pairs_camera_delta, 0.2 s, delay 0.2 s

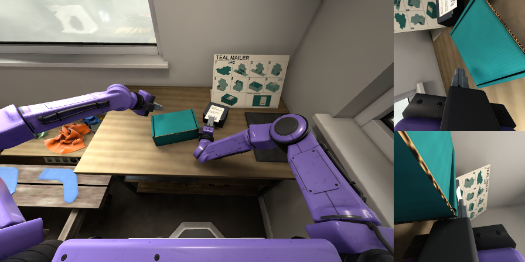R 76 -59 753, 22 -75 63, 1 -64 -77, 0. L -178 -114 684, 45 1 89, -44 88 21, 0. Base. Head 0 52. Camera 634, 0 -62 -79

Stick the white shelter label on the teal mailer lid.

R: position x=-1 y=-14 z=-25 rotation rx=+0.0 ry=+0.1 rz=+0.0 grip=-1 | L: position x=+0 y=+0 z=+0 | base forward=+0 left=+0 turn_left=+0.0
